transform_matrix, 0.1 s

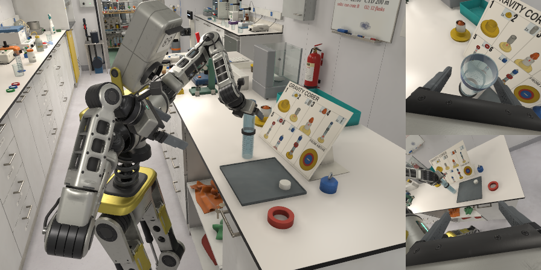R 254 -208 365, 50 62 -61, 63 -74 -24, 110. L 388 333 201, 30 71 -64, 92 -39 0, 95. Base. Camera 527 -918 726, -24 86 -45, 97 25 -2
right matrix: 0.600 0.627 0.496 0.254 0.264 -0.741 0.617 -0.208 0.755 -0.239 -0.611 0.365; gripper: 0.110
left matrix: 0.254 0.920 0.298 0.388 0.588 -0.391 0.708 0.333 0.768 -0.004 -0.640 0.201; gripper: 0.095
base: 0.000 0.000 0.000

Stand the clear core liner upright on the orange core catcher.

left matrix: 0.254 0.920 0.298 0.388 0.588 -0.391 0.708 0.333 0.768 -0.004 -0.640 0.200; gripper: 0.055
